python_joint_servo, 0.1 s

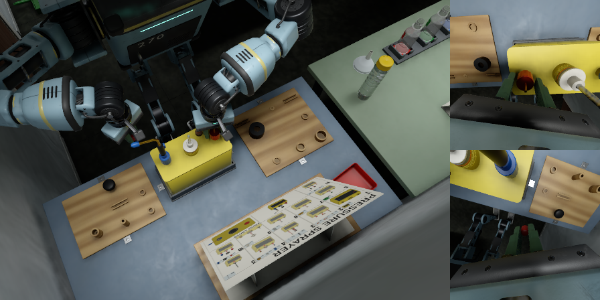R joints 140 60 -107 132 101 -84 41, 375 -244 242, -1 1 -100, 48 -87 -2, 15. L joints 130 9 -103 92 102 -79 65, 471 -16 212, 0 0 -100, -28 -96 0, 41. Torso joints 396. Base. Camera 895 -215 1141, -35 20 -92, 49 87 0
right.servo_j([2.444, 1.046, -1.860, 2.312, 1.763, -1.470, 0.723])
right.gripper.move(0.015)
left.servo_j([2.266, 0.165, -1.789, 1.614, 1.778, -1.384, 1.127])
left.gripper.move(0.041)
torso.move(0.396)
base.move(0.000, 0.000, 0.000)

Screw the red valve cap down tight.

right.servo_j([2.441, 1.045, -1.862, 2.312, 1.759, -1.467, 0.723])
right.gripper.move(0.008)
left.servo_j([2.287, 0.160, -1.819, 1.614, 1.800, -1.358, 1.653])
torso.move(0.397)
